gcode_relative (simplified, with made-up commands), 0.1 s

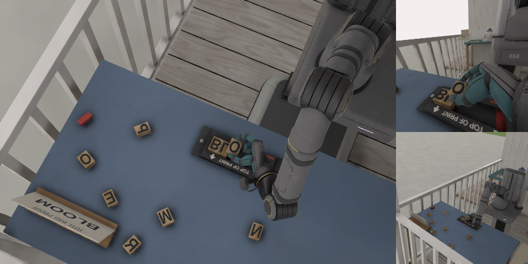R 351 -176 67, -5 -78 -63, -99 -2 11, 22, tips 13 15 104, 13 63 105, 6 38 52. Base. Camera 719 -105 1301, -28 -14 -95, -42 91 -1

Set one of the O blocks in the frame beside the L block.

G91 G1 X0.9 Y0.1 Z-0.4 A0.0 B0.0 C0.0 S6.9
